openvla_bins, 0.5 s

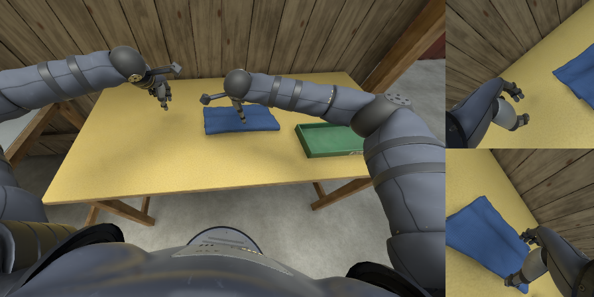R 76 -151 614, 31 49 82, -8 -84 54, 90, tips 15 -6 124, 21 99 125, 4 99 125, -12 100 122, -28 100 105. L -210 -172 578, 0 56 83, 8 83 -56, 34, tips 15 -22 124, 23 -72 125, 6 -71 125, -10 -40 66, -22 -39 60. Base. Camera 1315, 0 -56 -83

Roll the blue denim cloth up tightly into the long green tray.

126 140 145 128 128 128 232 128 130 128 128 127 128 128 127 128 128 127 128 128 128 128 128 128 128 128 128 128 91 128 128 128 128 128 128 128 128 128 128 128 128 128 128 128 128 128 128
